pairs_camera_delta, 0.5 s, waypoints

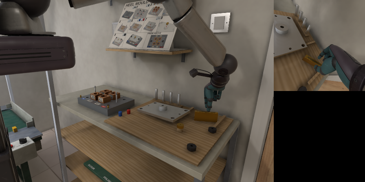R 318 71 784, 0 96 29, 19 -29 94, 14, tips 15 26 124, 16 67 126, 6 43 74, -10 40 66, -22 39 60. Base. Camera 380, -1 -96 -29

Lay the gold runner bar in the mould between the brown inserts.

position x=-2 y=+0 z=+2 grip=+1 thumb thumb_x=+0 thumb_y=-1 thumb_z=+1 index index_x=+0 index_y=+0 index_z=+0 middle middle_x=-1 middle_y=+0 middle_z=+0 ring ring_x=+1 ring_y=+0 ring_z=+0 little little_x=+0 little_y=+0 little_z=+0 | base forward=+0 left=+0 turn_left=+0.0
